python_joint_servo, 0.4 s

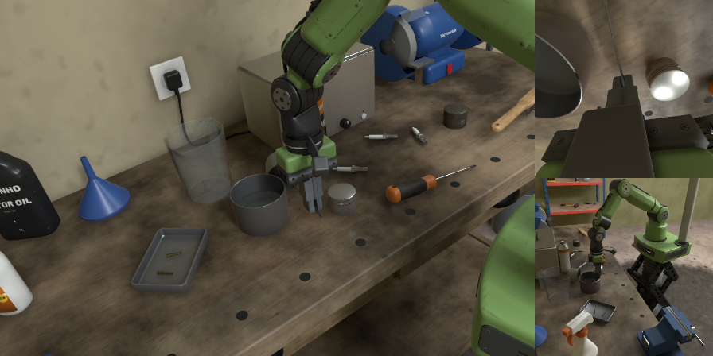R joints 1 54 12 94 11 33 24, 459 44 35, -3 2 -100, -40 -92 0, 4. Torso joints 300. Camera 22 515 551, 62 -53 -57, -72 -68 -15
arm.servo_j([0.022, 0.947, 0.217, 1.642, 0.187, 0.583, 0.412])
arm.gripper.move(0.004)
torso.move(0.300)

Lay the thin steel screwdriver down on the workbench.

arm.servo_j([0.015, 0.983, 0.217, 1.669, 0.187, 0.525, 0.422])
arm.gripper.move(0.000)
